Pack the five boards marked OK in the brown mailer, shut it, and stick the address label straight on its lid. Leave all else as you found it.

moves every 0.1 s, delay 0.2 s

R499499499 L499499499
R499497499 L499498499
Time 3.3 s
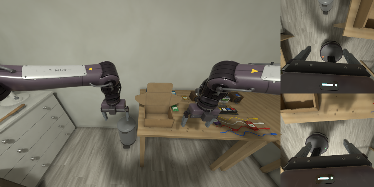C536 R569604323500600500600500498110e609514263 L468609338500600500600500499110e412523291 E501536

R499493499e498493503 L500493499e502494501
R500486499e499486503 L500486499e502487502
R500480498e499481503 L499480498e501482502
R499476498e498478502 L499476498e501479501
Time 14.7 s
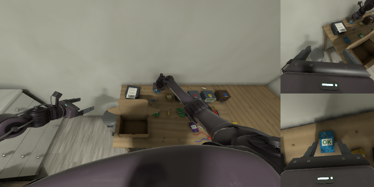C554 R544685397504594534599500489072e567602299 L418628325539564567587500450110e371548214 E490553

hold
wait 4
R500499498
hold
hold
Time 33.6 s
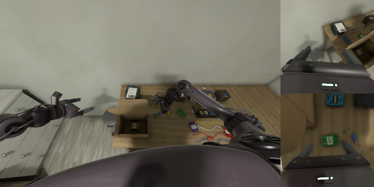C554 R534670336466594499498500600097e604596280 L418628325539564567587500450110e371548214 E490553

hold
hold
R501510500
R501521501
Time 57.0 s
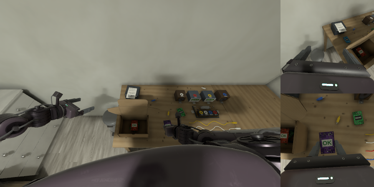C554 R544660301493588548599501512049e626568265 L418628325539564567587500450110e370549215 E490553

R450496504499503498500e458560511
R449499504496503499500e452561496
R449502505493504501500e448558485
R449504505491505503500
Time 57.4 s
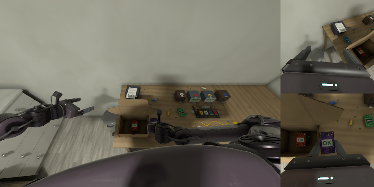C554 R522657303500588548600496508049e611593274 L418628325539564566587500450110e371548214 E490553

R450504505491505503500
R458502505495503502500
R468500503498501501500
R483498501
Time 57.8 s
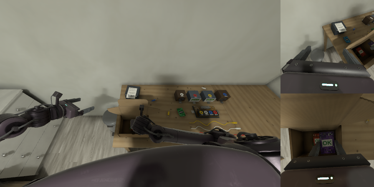C554 R499658306501593536600499501049e586616268 L418628325539564567587500450110e371548215 E490553

hold
hold
R502500499
hold
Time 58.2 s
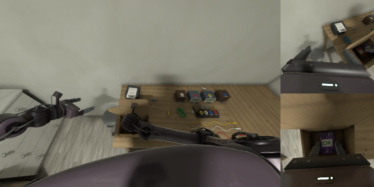C554 R490658307501594534600499500049e577619269 L418628325539564567587500450110e371548214 E490553

hold
hold
R502500499
hold
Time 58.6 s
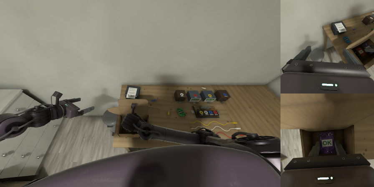C554 R490658307500594534600500500049e577619269 L418628325539564567587500450110e371548214 E490553

hold
hold
hold
R501512499
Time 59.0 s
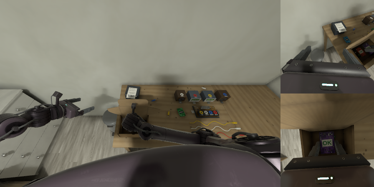C554 R490659307500594534600500500049e577619269 L418628325539564567587500450110e371548214 E490553

R501524499
R501528499
R501526500
R501520499
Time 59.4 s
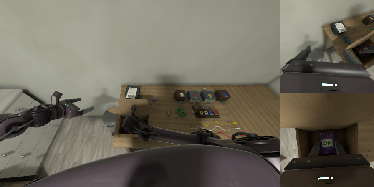C554 R490666307501594534600499500049e578619268 L418628325539564567587500450110e371548214 E490553

R501513499500500501517
R501507499
hold
hold
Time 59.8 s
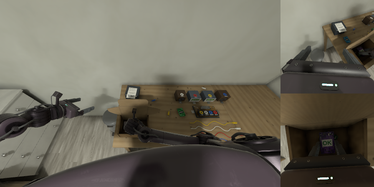C554 R490674307500594534600500500049e578620266 L418628325539564567587500450110e371548214 E490553

hold
hold
R501497499
R503485499502498500500
R507472499504495501500
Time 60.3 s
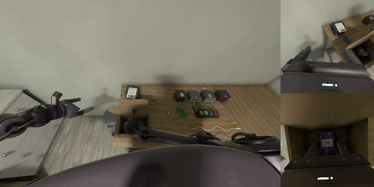C554 R490674307500594534600500500066e578620266 L418628325539564567587500450110e371548214 E490553

R518468499507492503500
R528471498509489505500
R537476498511488505500
R543480498511487505500
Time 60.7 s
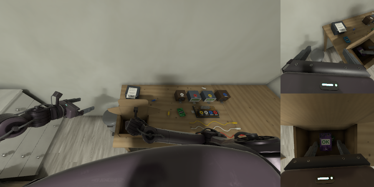C554 R494664307495592540600502507066e586616269 L418628325539564567587500450110e371548214 E490553

R545482502510486505500
R544484503509485504500e555439482
R544484506508485504500
R544484509508485504500
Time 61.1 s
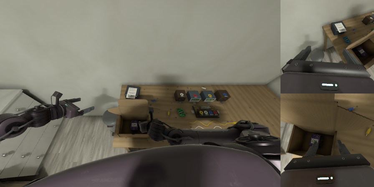C554 R511655307479583551596507528066e611595270 L418628325539564567587500450110e371548214 E490553

R542482512507484503500
R541479517507484502500
R540477519508484501500
R541475519508484501500
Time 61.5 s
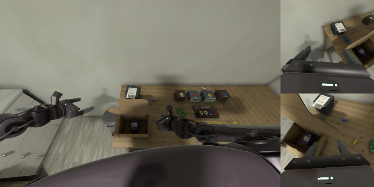C554 R530647312462575554586507551066e628561263 L418628325539564567587500450110e370548215 E490553

R541473517507486502500
R540473514506489502500
R535477510505492502500
R528482506504494502500
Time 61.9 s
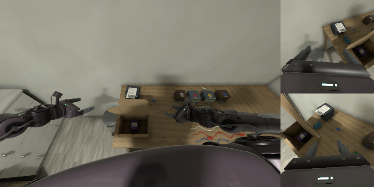C554 R548636320448569551571502570066e628533255 L418628325539564567587500450110e370548214 E490553

R516489503502496502500
R505497500
hold
hold
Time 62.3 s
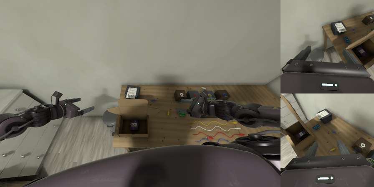C554 R561628324441564549564500577066e625522251 L418628325539564567587500450110e370548215 E490553

hold
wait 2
R499500498
hold
hold
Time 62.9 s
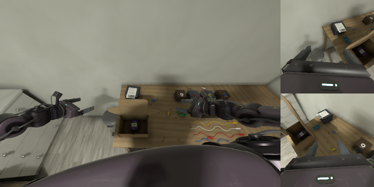C554 R561628323441564549564500577066e625522251 L418628325539564567587500450110e370548215 E490553

hold
B497502498
B489508493
B477515486
B466523480
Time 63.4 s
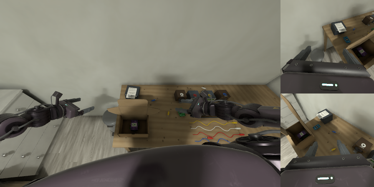C554 R560629323441564549564500577066e625522250 L418628325539564566587500450110e370548214 E490553

B459529475
B454533472
B452533471
B453532471
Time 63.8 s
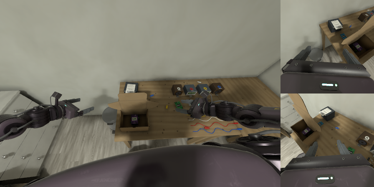C554 R560629322441564549564500577066e624521249 L417627324538564566587500450110e370547213 E490553

B459529474
B466524478
B475517484
B486509492
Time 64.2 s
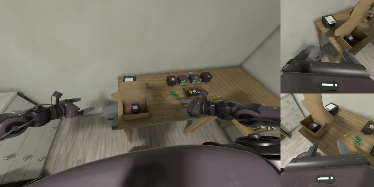C553 R560628324441564549564500577066e625522252 L418628326539564567587500450110e371549216 E490553

hold
hold
hold
hold
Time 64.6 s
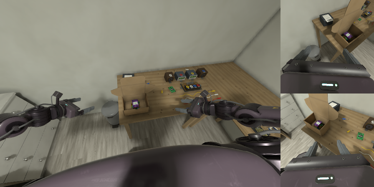C553 R561628324441564549564500577066e626523253 L418628326539564567587500450110e371549217 E490553

hold
hold
hold
hold
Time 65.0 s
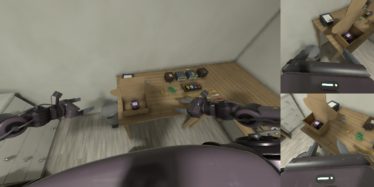C554 R560629323441564549564500577066e624522250 L418628325538564566587500450110e370548214 E490553

hold
hold
R493501510500500500497 L504501504501501505460
R485503521500500500497 L509504511503502510460
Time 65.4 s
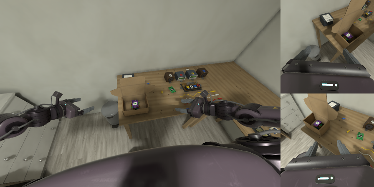C554 R560629323441564549564500577066e625522251 L418628325539564567587500450110e370549215 E490553

R479504531 L514507519504502513460
R476503538 L518509526503502515460
R476501541 L523510529502500512471
R476500541 L526510529501497507500
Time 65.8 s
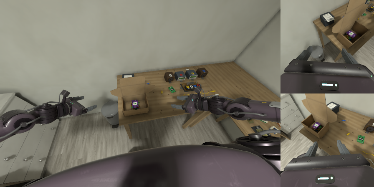C554 R554630332441564549564500577065e628532255 L421630331532566568584513448093e370558219 E490553

R476499540 L529510527500496501500
R475500539 L532509525500497495500
R474507536 L532508522499498489500
R473514532 L531507519497500485500
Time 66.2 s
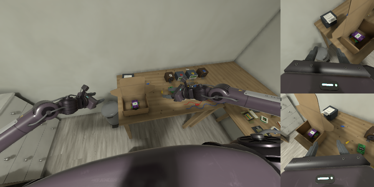C554 R543631351441564549564501577063e628554263 L432635344523568570584523450064e375579231 E490553

R476517524 L524505512497501486500
R481515515 L515503505497501490500
R490508506 L506501500498501494500
R497502500
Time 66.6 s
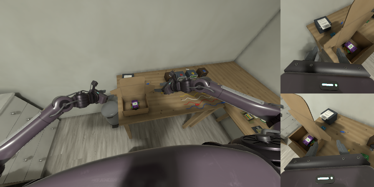C554 R532636365441564548564501577063e620575274 L446638352535565567587505451064e382590239 E490553

L500499498
hold
hold
hold
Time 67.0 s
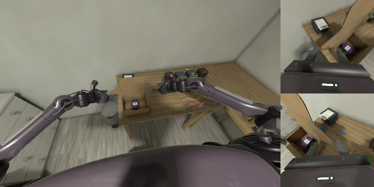C554 R529639367441564549564500577063e618578276 L448639353539565566586500450064e383591241 E490553

R500498500
hold
hold
hold
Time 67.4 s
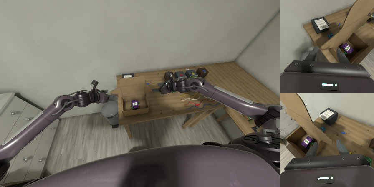C554 R529639367441564549564500577063e618578276 L447639353539565566586500450064e383591241 E490553

R495505504 L503505505
R490511508 L506511511
R487515511 L509514515
R486516512 L509515516
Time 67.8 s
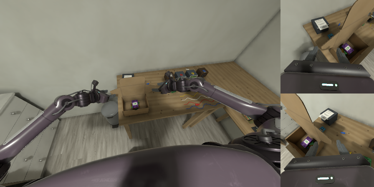C554 R528639369441564549564500577063e617579278 L448640354538565566587500450064e384592242 E490553

R487513510 L508513514
R489510507501501500500 L507510511
R491505499e493504506 L508505503
R493501493500501500493 L508501496501500500492
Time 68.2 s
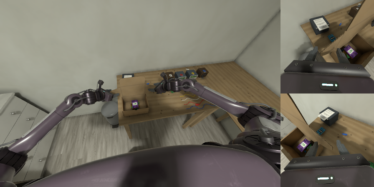C554 R523646373441564549564501577063e611586282 L451646360539565566586499450064e389596247 E490553

R498498492500503500500 L505499492501498500500
R501499492500505500485 L500499492500494500484e498500497
R503499493500507500500 L499499492500492500500
R503500491500509500477 L499500491500491500479
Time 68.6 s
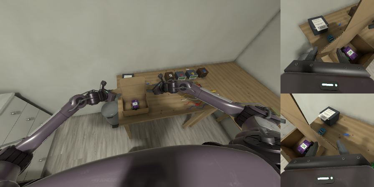C554 R520648372442564550566500575063e610587282 L455648361538564567587500451064e391598248 E490553

R501499488500510500500 L503500488500490500500
R499499486500511500492 L505499487500489500492
R497499486500512500500 L507499488500488500500
R495499486500513500493 L509499488501487500493
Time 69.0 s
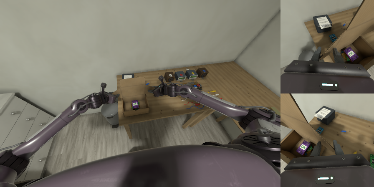C554 R522648369450565558575500566041e612587279 L454648357528565571593500464040e390598244 E490553

R492499486501514500500 L511499489501486500500
R491500486501514500493 L512500489500486500494
R489499486500514501500 L514499491500486500500
R488499488500514500500 L514499493500486500497
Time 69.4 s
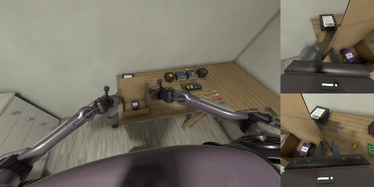C554 R520648364463564567587500549027e612589276 L457648353513564576598500483027e393602242 E490553

R489499491500513500500 L512499494500487500500
R490499493500512500500 L510500496500487500500
R491499495500511500500 L509500498500489500500
R491499496500509500497 L509499499500491500500
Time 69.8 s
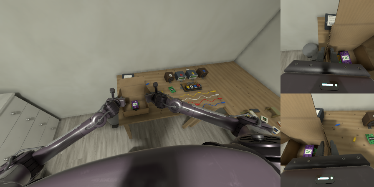C554 R516648359477564573595500530020e607596276 L463648350497564576600500503018e398606246 E490553

R493499497501506500500 L507499499500494500500
R495499498501504500497 L504499499501497500500
R497500498 L502499499501498500500
hold
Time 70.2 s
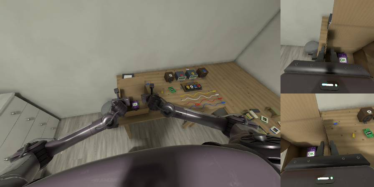C554 R513648358487564575599500517020e601600279 L466648349487565575599500517018e403605254 E490553

hold
R500499499500500500483 L500499499500500500482
hold
hold
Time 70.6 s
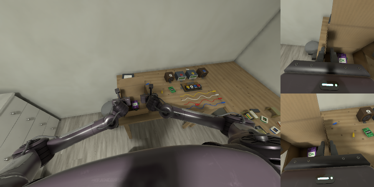C554 R512648357488564576599500515017e600600280 L467648349486564575598500519018e403605256 E490553

hold
hold
hold
hold
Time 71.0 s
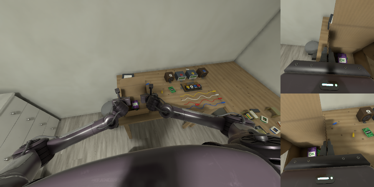C554 R512648357488564576599500515002e600600280 L467648349486564575598500519003e403605256 E490553

hold
hold
R499499498
L500499497
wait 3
R499501497503499501500 L502500497503499501500
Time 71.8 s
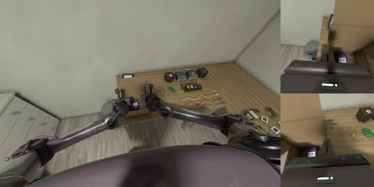C554 R512648357488564576599500515002e600600280 L467648349486564575598500519002e403605256 E490553

R500503495507499502500e502490510 L503502495507498501500
R501506493511498502500e500490513 L504505494511497502500
R502508492514497503500e495498509 L505507493514496503500e521484539
R502510491516498503500 L503509492517497503500e532495532
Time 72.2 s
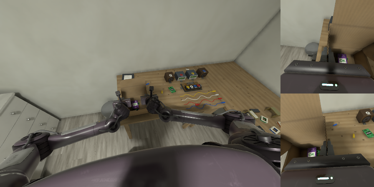C554 R512649357487558580599501516002e601598282 L468649348483558579598500521002e403601261 E490553

R502511490517499503500 L504510491518499503500e533518504
R501510491515500503500 L504508492516500503500e524541468
R500509492512500503500 L501507492513500503500e515541457
R499508493511500502500 L499507493511500502500e511528466
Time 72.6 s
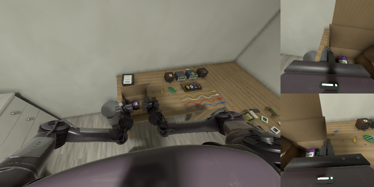C554 R513653353482534592598501519002e596600283 L469653345477535591597498525002e414600272 E490553

R499508495511500502500 L500507495511500502500e513520474
R500508497510500502500e487516487 L500506496511500502500e515516479
R500506497507500502500e491515485 L500505496508500502500e512511484
R500504497504500501500e494510489 L501503497505500501500e508507490
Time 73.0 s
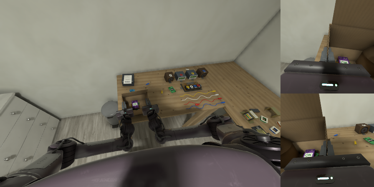C554 R513656352481517597598501519002e590607281 L469656344476517596597497525002e421614257 E490553

hold
R500501498500500500500
hold
hold
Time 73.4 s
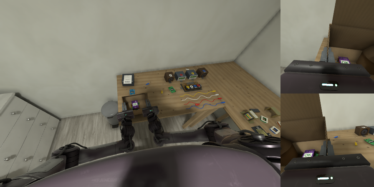C554 R514657351481510598598501519002e588611276 L469657343476510597597497524002e425618252 E490553

hold
L500499499500500500515
hold
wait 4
L500500496
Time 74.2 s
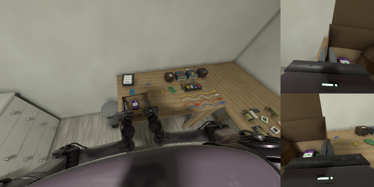C554 R514657351481510598598501519002e588611276 L469657343476510597597497524017e425618252 E490553

L503498484e501507482
L506496471e500511466
L502493462499502501500e492508461
L495489462499505502500e478501460
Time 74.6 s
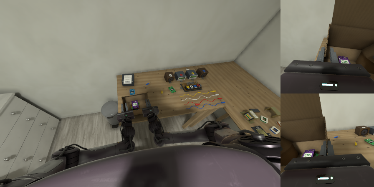C554 R514657351481510598598501519002e588611276 L470657340476510597597497524017e425619249 E490553

L482483471498510503500e458490462
L472478484498514505540e443477468
L476479497498516505540e444470484
R499501499 L486483506498517505540
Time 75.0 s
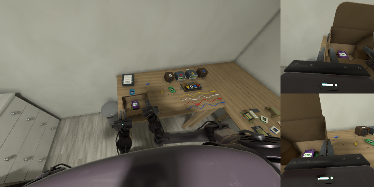C554 R513657351481510598598501519002e587611277 L467652325484513598599501516017e415619232 E490553

L492486512497517506540
L496487514497516506540
L497488516497516505500
L497488517497517505500
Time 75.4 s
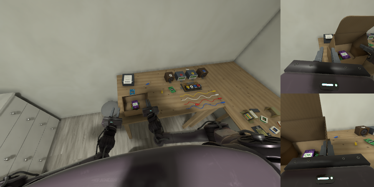C554 R514657352481510598598501519002e588611277 L460644327508516598599509490033e393605229 E490553

L498487517497517505500
L499487517496516506500
L501485517496516506500
L502483518496517506500
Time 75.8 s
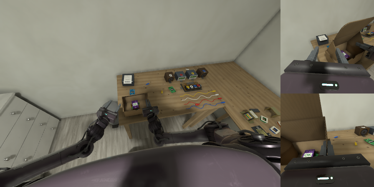C554 R514657351481509598598501519002e588611276 L459639334528521594594515469058e382591232 E490553

L503482518496517506500
L505482517496516506500
L508482515496516506500
L510482513496516507500
